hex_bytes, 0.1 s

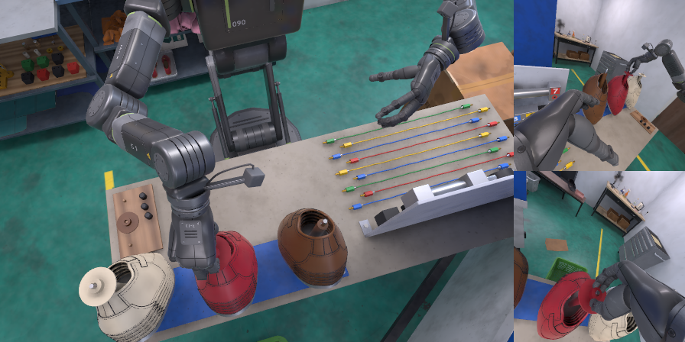R -101 602 83, 0 100 0, 0 0 -100, 18, tips 16 30 124, 24 63 125, 6 63 125, -10 43 56, -22 42 51. L 269 615 438, -85 53 -3, 1 7 100, 96, tips 16 12 123, 21 -102 125, 3 -106 126, -13 -107 122, -27 -102 104. Base. Camera 993, -2 92 38, 100 2 0

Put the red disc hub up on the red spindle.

80080080F800800800F7380C7C181280782C80B7FA81F80B800800800800800800800800800800800800000800800800800800800800800800800800800800800800800800800
